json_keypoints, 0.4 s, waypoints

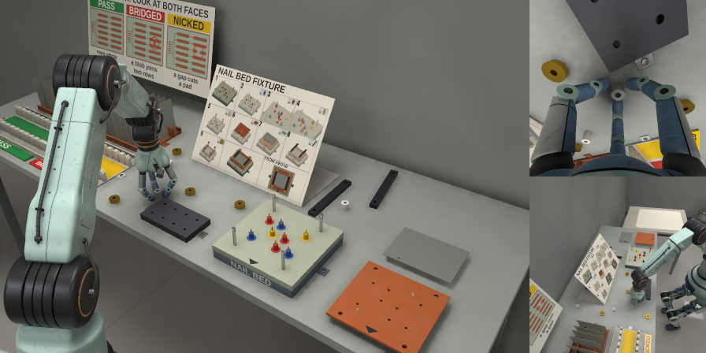R 501 165 18, 0 -1 -100, -29 96 -1, 31, tips 0 -23 147, 20 11 147, -21 12 147. Base. Camera -463 -574 853, 76 32 -56, 37 -93 -4
{"arm": {"points": [500.3, 165.6, 138.0, 508.3, 140.6, 18.1, 493.4, 189.2, 17.8], "thumb": [0.0, -23.4, 146.6], "index": [20.2, 11.3, 147.0], "middle": [-20.7, 11.9, 146.5]}, "base": [0.0, 0.0, 0.000]}

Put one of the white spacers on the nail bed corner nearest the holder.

{"arm": {"points": [500.3, 165.5, 138.0, 505.9, 148.6, 18.1, 495.8, 181.2, 17.9], "thumb": [0.0, -14.4, 146.6], "index": [11.3, 6.3, 146.1], "middle": [-13.9, 7.4, 146.6]}}
